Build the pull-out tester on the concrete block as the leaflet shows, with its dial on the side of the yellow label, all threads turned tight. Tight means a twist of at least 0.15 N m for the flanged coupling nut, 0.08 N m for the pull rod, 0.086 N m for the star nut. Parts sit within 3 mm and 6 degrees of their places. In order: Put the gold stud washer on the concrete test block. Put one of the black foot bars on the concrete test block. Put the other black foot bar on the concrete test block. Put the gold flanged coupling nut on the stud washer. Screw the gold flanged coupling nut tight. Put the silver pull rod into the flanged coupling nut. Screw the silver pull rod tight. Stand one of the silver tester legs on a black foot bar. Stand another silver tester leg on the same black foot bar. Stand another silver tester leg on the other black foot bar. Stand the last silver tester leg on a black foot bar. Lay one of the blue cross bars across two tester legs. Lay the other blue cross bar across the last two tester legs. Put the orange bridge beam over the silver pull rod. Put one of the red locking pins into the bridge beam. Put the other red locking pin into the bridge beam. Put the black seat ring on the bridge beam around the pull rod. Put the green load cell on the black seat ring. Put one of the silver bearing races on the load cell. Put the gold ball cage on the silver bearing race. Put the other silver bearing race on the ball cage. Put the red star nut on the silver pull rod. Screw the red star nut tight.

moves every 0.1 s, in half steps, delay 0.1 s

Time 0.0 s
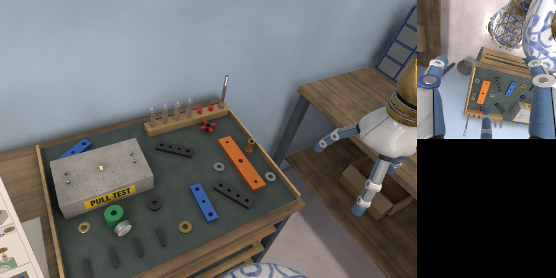C546 R583600332500600501403500476142t500418647i571541647m429541647e558508260

hold
B503499506
B510498520
B519497537
B527496552
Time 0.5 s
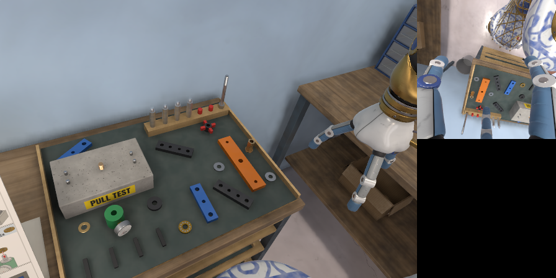C546 R578600337500600501404500471142t500418647i571541647m429541647e557508264

B531495560
B531495561
B528496555
B521497542
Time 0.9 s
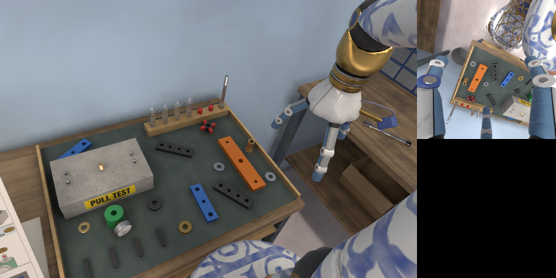C546 R561600352500600501411500455142t500418647i571541647m429541647e553508276

B512498523
hold
hold
hold
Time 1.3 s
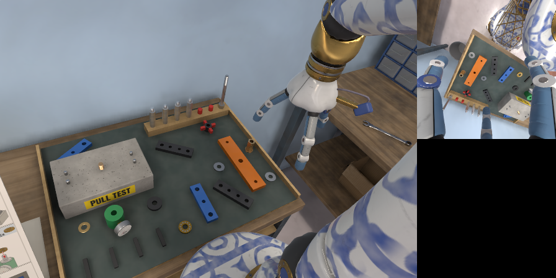C546 R557600355500600501413500451142t500418647i571541647m429541647e552508279

hold
hold
hold
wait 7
R482496504t500503500i497499500m503498500
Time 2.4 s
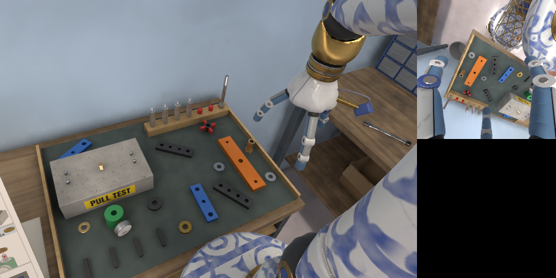C546 R557600355500600501413500452142t500418647i571541647m429541647e552508279

R462494506500498500500t500509500i493496500m507496500
R442494505500494500500t500512500i490494500m510494500
R430498502500490500500t500510500i491494500m509495500
R421500497500490500500t500507500i491495500m509495500
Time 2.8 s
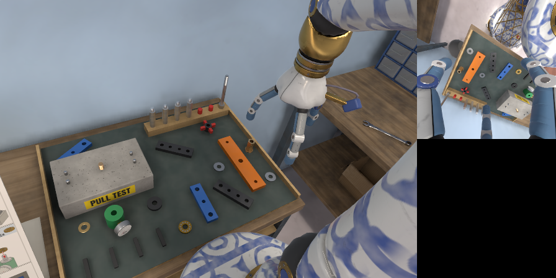C546 R549599356500600501413500450130t500427647i563537647m437537647e551508279

R418504495500488500500t500506500i491495500m509495500
R418508491499488502500t500505500i491495500m509495500
R419510489499488502500t500506500i491495500m509495500
R418512486499488502500t500507500i491495500m509495500
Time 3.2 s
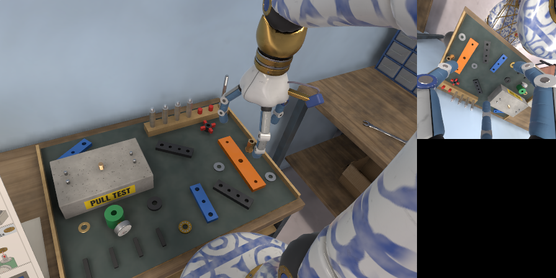C546 R530600354500600500419501442105t500437647i551530647m449530647e549508281

R419514485499486502500t500508500i491495500m509495500
R420518483501486503500t500508500i490494499m510494499
R421520481501488503500t500508500i490494495m510494495
R422520479500488500500t500508499i490494490m510494490
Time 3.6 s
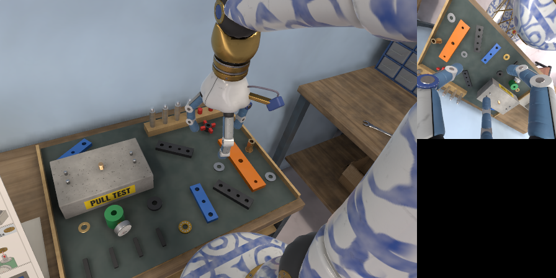C546 R513603351500600500425500434081t500447647i540523646m460523646e547508285

R424522480500488500500t500508499i489494487m511494487
R425526479499488502500t500510495i490494491m510494491
R426528477501488503500t500512490i492495495m508495495
R427530475501488503500t500513488i497498499m503498499
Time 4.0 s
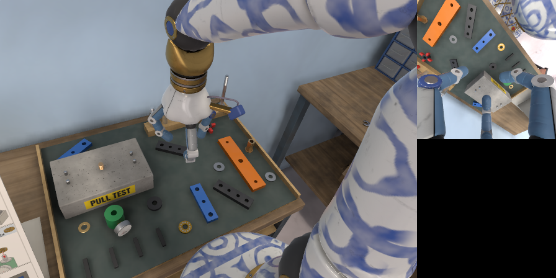C546 R496609346501600500431501428052t500459644i526515634m474515634e542509291

R428532473499488502500t500512491i498499499m503499499
R431534473499488502500t500508496
R432538474499488502500t500502502i496498498m504498498
R433540472499490502500t500501502i488493494m511493494
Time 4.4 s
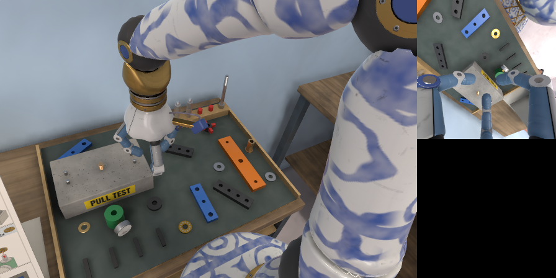C546 R483615341501600500436500423038t500472633i523514633m477514633e536511296

R436544471502490501500t500495501i500500501m500500501
R439546470502490501500t500501497i503502502
R441548470499490502500t500503497m494503503
R445552472499492502500t500504498
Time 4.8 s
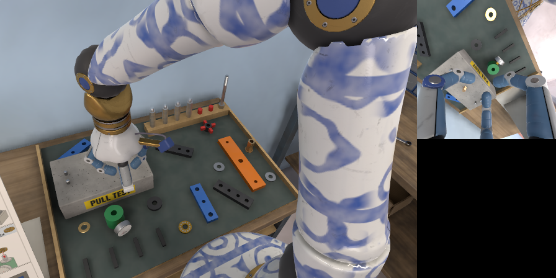C546 R467625334501600500443501418035t500471634i521512632m479512632e524516305

R448556471501492503500
R452560471501492503500
R457562471
R463564472500496500500
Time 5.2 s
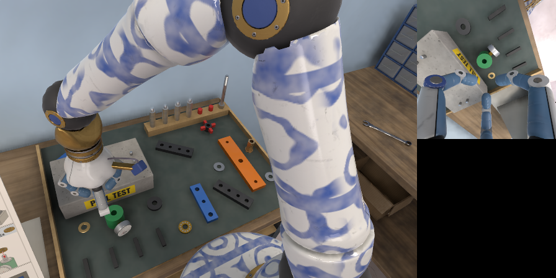C546 R456638328500600500448500415036t500474632i522513632m477513633e513522310

R468564475
R475558479
R482550483501500503500
R489540487
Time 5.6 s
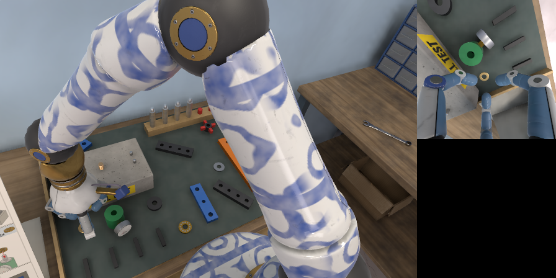C546 R450651323501600500449500414036t500474632i522513632m477513633e503530312

R493530492
R497516494
hold
hold
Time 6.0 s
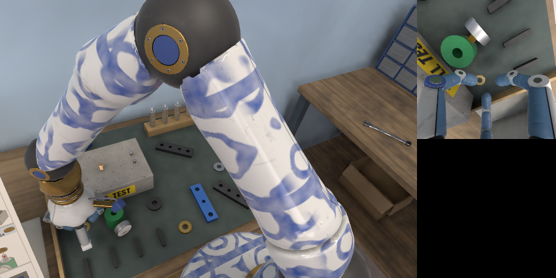C546 R448657321500600500449500414036t500474632i522513632m477513633e500532312

hold
R496516511
R492534518
R492538514
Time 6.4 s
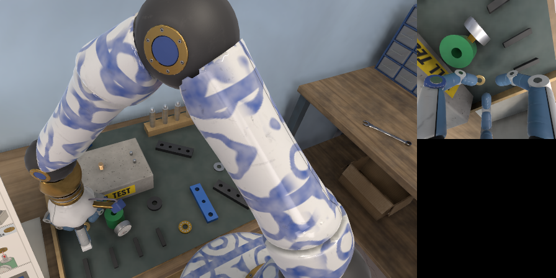C546 R448659322500600500449500414036t500474632i522513632m477513633e498534313

R497526505
R500512500
hold
hold
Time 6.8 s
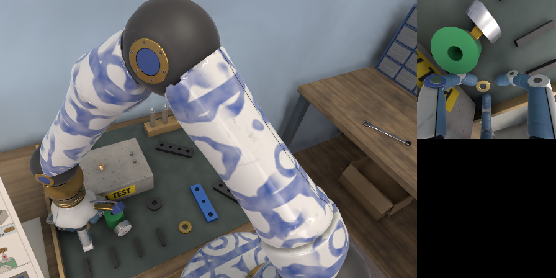C546 R447664323500600500449500414035t500474632i522513632m477513632e496537314

Rt500503500i498499500m502499500
Rt500505500i496497500m504498500
Rt500505500
Rt500504500i496498500m504498500
R500502500t500503500i496498500m504498500
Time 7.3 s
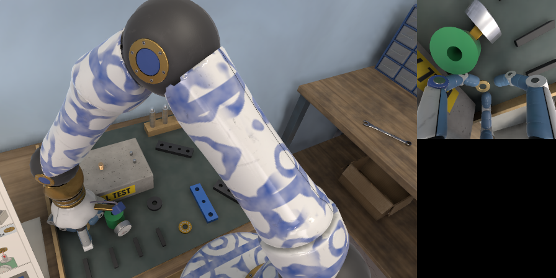C546 R447664323500600500449500414027t500479632i519511632m481511632e496537314

Rt500498500i496498500m500500501
Ri496498500
Ri496498500m499500500
R502500501i496498500
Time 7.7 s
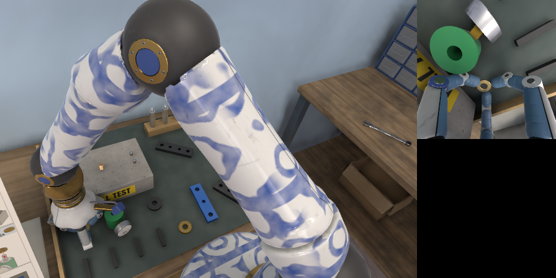C546 R447664323500600500449500414024t500478632i514508632m481511632e496537314

Ri496497500
R500502500i496497500
Ri496497500
Ri496498500
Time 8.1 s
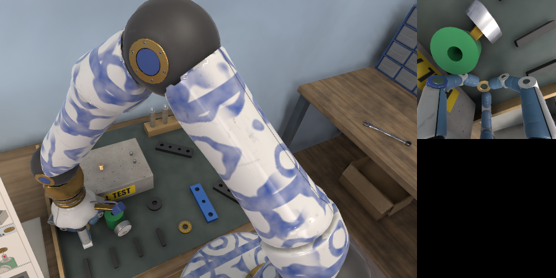C546 R447664323500600500449500414021t500477632i510506632m481511632e496537314

Rt500502500i499500500m501500500
Rt500505498i497499497m505498498
Ri497498497m505497498
R500500500
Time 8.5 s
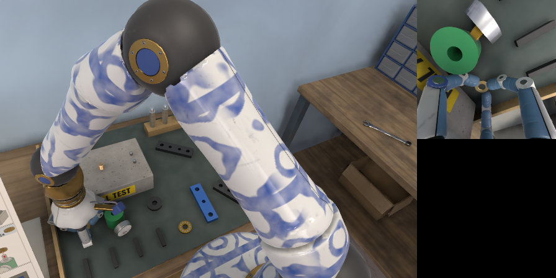C546 R447664323500600500449500414019t500478632i508505632m481511632e496537314

hold
hold
R500496500
R500488500
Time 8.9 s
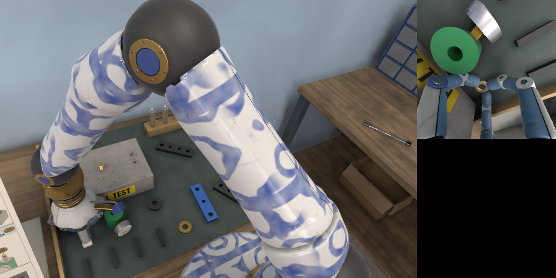C546 R447664323500600500449500414019t500478632i508505632m481511632e496537314

R500470500
R502448501
R501422510
R503406520
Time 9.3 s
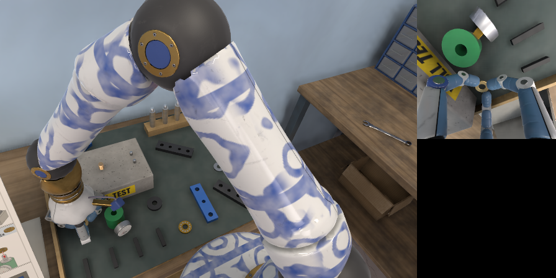C546 R447655324500600500449500414019t500478632i508505632m481511633e502531313

R504406541
R507418561
R510440585i497499498m506496496
R513464596
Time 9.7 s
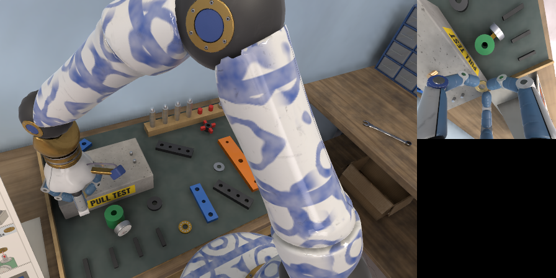C546 R448637334499600500449500414019t500478632i508504632m481511633e511525314

R511496595
R510520584501502498500
R508534559
R504534534
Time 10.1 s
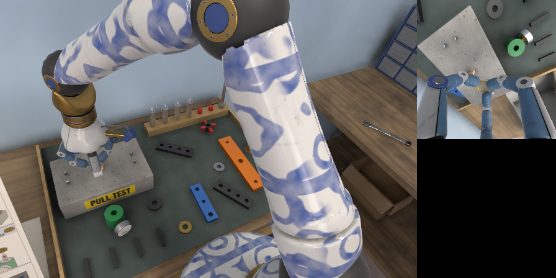C546 R451637352501600500448500414019t500478632i508504632m481511633e511530323

R502520513
R501506503
R502500501
R500500500
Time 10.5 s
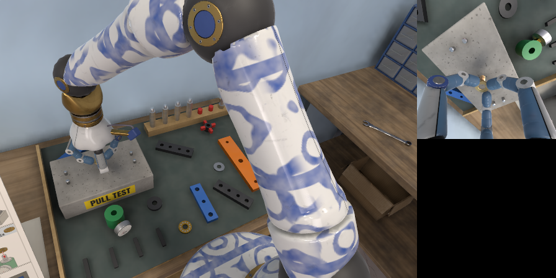C546 R451641355501600500448500414019t500478632i508504632m481511633e510532324

hold
R500504500501500503500
R500510500503500506500
R500512500503500506500i497500499
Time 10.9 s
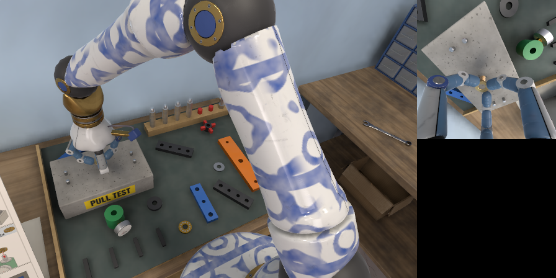C546 R451642355499600501448500414019t500478632i508504632m481511633e510532324

R500510500502500505500
R500510500
R503510499
R500510500
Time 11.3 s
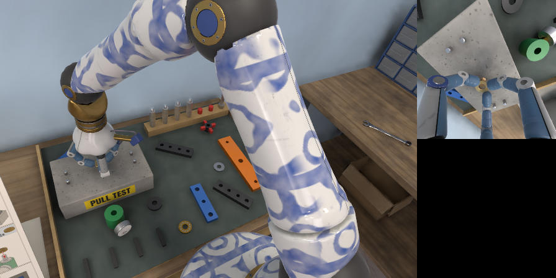C546 R451644355496600502448500414019t500478632i508505632m482512633e511532324

R500512500
R500512500
R500512500
R500510500
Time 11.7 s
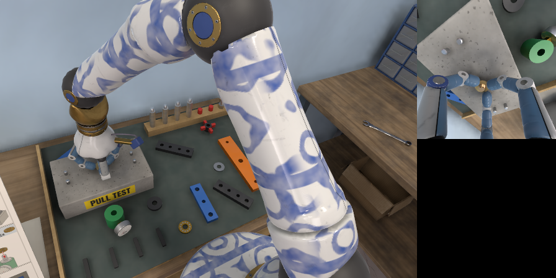C546 R451647355496600502448500414019t500478632i508505632m482512632e510533325

R500510500
R500510500
R500510500
R500508500
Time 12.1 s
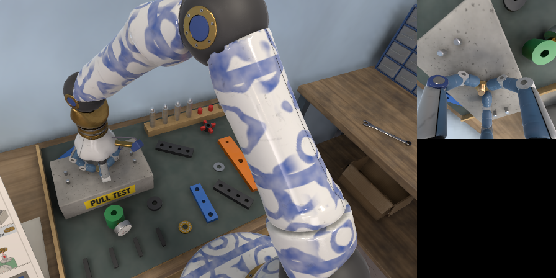C546 R451649355496600502448500414019t500478632i507505632m482512632e509534326

R500498500i498498499m505494496
R500498500
hold
hold
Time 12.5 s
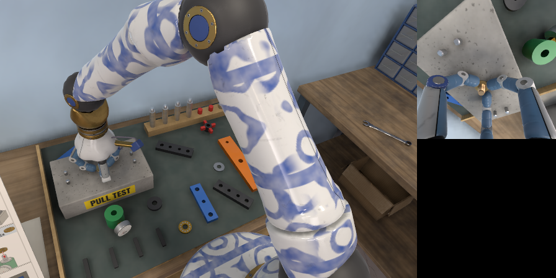C546 R451648355496600502448500414019t500478632i508505632m482511632e509534326

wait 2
Rt500503499i499499499m503497498
R500498500t500501500i499500500m501500500
Rt500499500i501500500m499500500
R500496500t500498500i502501500m498501500
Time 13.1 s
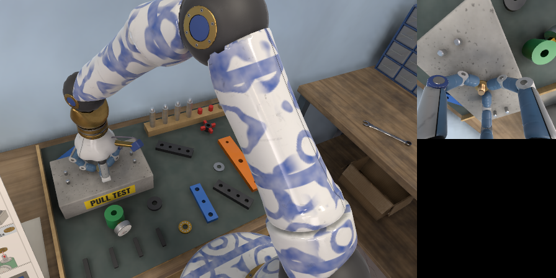C546 R451648355496600502448500414019t500478633i508505632m481511633e509534326

Rt500497500i503501500m497501500
R500496500t500494500i511506500m494504500
R500494500t500490501i518510500m490506504
R500488500t500492502i517509501
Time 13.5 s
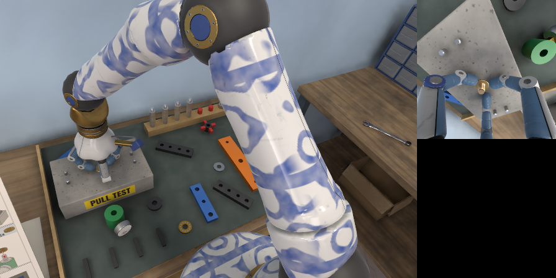C546 R451647355496600502448500414036t500471633i517510632m475515633e509533325

R505474503t500496500i511506501m496502501
R513458510500498500500m500500498
R539454529500490500500
R562458549501482498500
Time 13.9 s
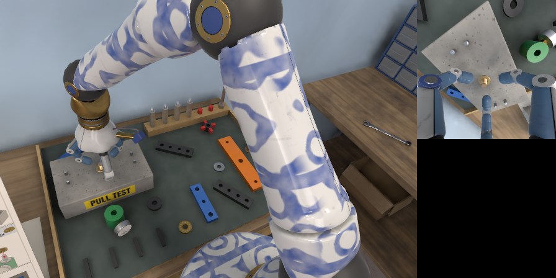C546 R453641357496600502450500414049t500467633i528516633m472517634e512531324

R579472563499478497500
R583486565497476496500t500501500
R586502568497476496500
R584514567499476497500
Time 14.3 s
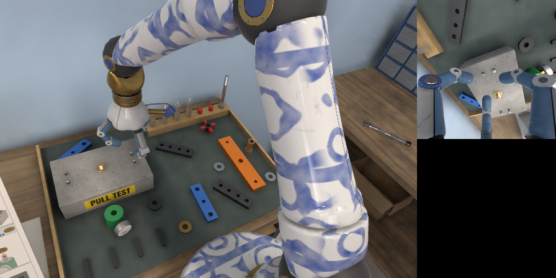C546 R472637372498600501467500406049t500468633i528516633m472517634e525528329

R581530564499478497500
R576542561499480497500
R563554551501484498500
R547558538501490498500
